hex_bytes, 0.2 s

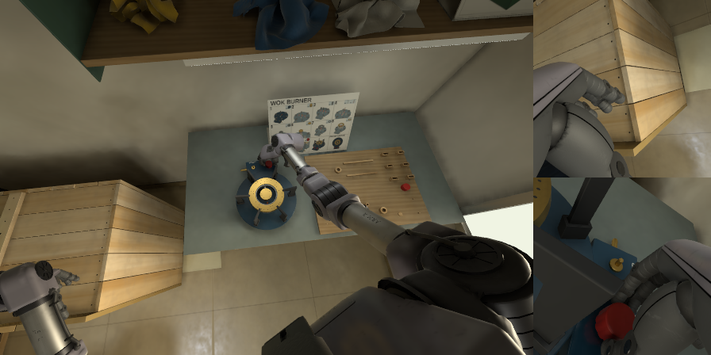R 10 885 419, 4 100 -1, -99 4 15, 32, tips 13 21 124, 22 69 125, 5 68 124, -12 43 55, -28 41 50. L -577 650 -118, 10 81 -57, 56 -52 -65, 96, tips 15 12 123, 26 -105 124, 5 -106 125, -16 -106 122, -40 -102 103. Base. Camera 943, 0 93 36, 100 0 0

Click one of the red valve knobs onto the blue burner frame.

80080080080080080080780D7C37FF80E8698008008788018007EB8557FE7F1835800800800800800800000800800800800800800800800800800800800800800800800800800
